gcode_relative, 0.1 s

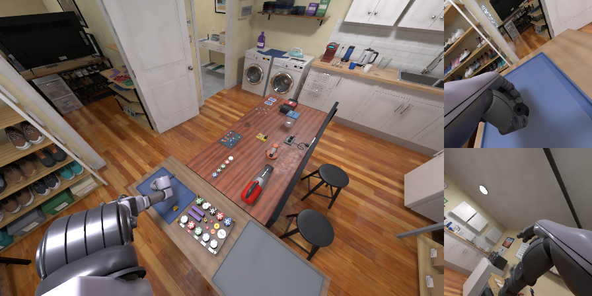R 318 -250 429, 88 0 -47, 47 0 88, 96, tips 15 -12 123, 26 105 124, 5 106 125, -16 106 122, -40 102 103. L 87 707 26, 0 0 -100, 50 -87 0, 23, tips 15 -27 124, 22 -64 125, 5 -65 125, -11 -40 64, -27 -38 58. Base. Head 59 48. Camera 200 68 998, 34 57 -75, 86 -51 0

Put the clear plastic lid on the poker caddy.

T2 G91 G1 X0.3 Y0.1 Z4.9 A0.0 B0.0 C0.0 S8.1
T2 M100 (index) -0.1 1.0 0.0
T2 M100 (ring) -0.1 0.0 -2.3
